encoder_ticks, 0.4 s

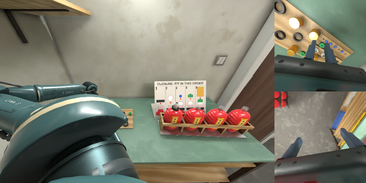R joints -23 125 35 115 -58 83 -140, 377 -298 344, 0 0 -100, 0 100 0, 110. L joints 83 135 -104 115 -93 71 -119, 106 577 126, 0 0 -100, -99 16 0, 25. Torso joints 438. Base. Head 56 32. Camera 79 74 587, 47 70 -54, 83 -56 0
1789,3465,2441,3355,1384,2994,457,110,2993,3581,868,3354,988,2857,693,25,438,0,0,2048,2685,2417

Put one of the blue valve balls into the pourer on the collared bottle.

1790,3466,2443,3353,1386,2997,456,110,3016,3633,791,3196,1016,2802,478,25,435,0,0,2048,2684,2417
